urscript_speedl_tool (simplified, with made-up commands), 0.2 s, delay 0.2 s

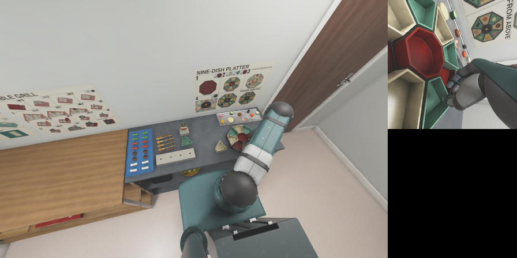R 504 934 541, 47 88 -4, 9 -1 100, 18, tips 15 30 124, 21 63 125, 4 63 125. Base. Camera 985, 0 83 56, 100 0 0

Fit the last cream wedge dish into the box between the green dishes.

speedl(in_tool([0.000, 0.000, 0.000, 0.00, 0.00, 0.00]), a=5)
rq_move(208)
set_thumb([0.000, 0.000, 0.000])
set_index([0.000, 0.000, 0.000])
set_middle([0.000, 0.000, 0.000])
set_base([0.000, 0.000, 0.00])
